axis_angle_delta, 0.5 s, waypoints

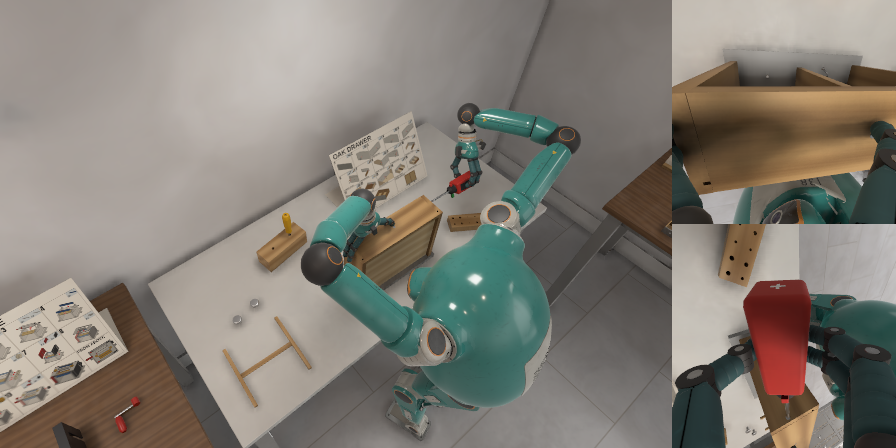R 245 -423 271, -33 34 -88, -86 26 43, 35, tips 0 -27 145, 12 25 146, -12 24 145. L 366 -20 265, -5 -19 -98, -28 -94 19, 126, tips 0 89 136, 12 -93 134, -12 -94 134. Base. Camera -38 657 1403, 38 -47 -80, -79 -61 -2

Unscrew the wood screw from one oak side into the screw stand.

right position: 0.4 1.1 0.1; rotation: 0.47 -0.87 0.15 0.9; gripper: 2.0; thumb: 0.0 4.4 -2.6; index: 0.0 -3.5 -1.4; middle: 0.0 -3.4 -1.4
left position: -0.1 -0.3 -0.2; rotation: 0.97 -0.16 -0.18 0.9; thumb: 0.0 0.1 -0.1; index: 0.0 0.6 0.4; middle: 0.0 0.8 0.4
